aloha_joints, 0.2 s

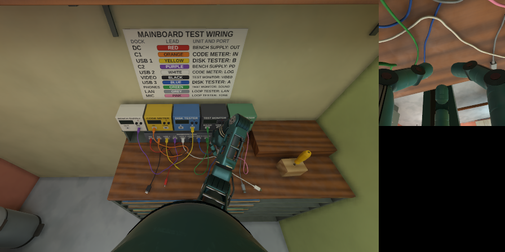R joints 26 31 86 32 -111 127, 479 -151 111, -26 -2 -97, -69 -70 20, 29, tips 0 -23 152, 20 12 152, -19 11 152. Torso joints 751. Base. Head 0 50. Camera 107 -1 792, 64 0 -77, 0 -100 0
[0.445, 0.537, 1.505, 0.562, -1.942, 2.219, 0.20, 0.000, -0.023, 0.152, 0.020, 0.012, 0.152, -0.019, 0.011, 0.152, 0.751, 0.000, 0.000, 0.000, 0.001, 0.873]

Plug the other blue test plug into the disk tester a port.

[0.431, 0.599, 1.208, 0.590, -1.946, 2.313, 0.19, 0.000, -0.022, 0.152, 0.020, 0.011, 0.152, -0.020, 0.011, 0.152, 0.751, 0.000, 0.000, 0.000, 0.000, 0.871]
